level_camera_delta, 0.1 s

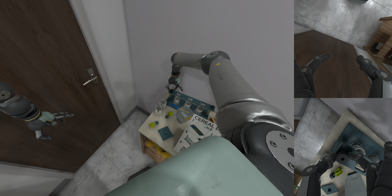R 227 616 651, 2 100 2, 100 -2 9, 21, tips 0 -22 145, 23 92 138, 0 17 145, -23 90 139. L -511 536 233, 0 100 0, -30 0 -95, 60, tips 0 40 145, 23 -103 129, 0 -38 147, -23 -102 129. Base. Head -25 48. Camera 760, 0 75 67, 100 0 0

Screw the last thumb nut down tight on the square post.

R502500499500530500484t500520492i500493504m500476489r500493504 L500500500500500500501t500500500i500501501m500500500r500500500 B500500500 E501500
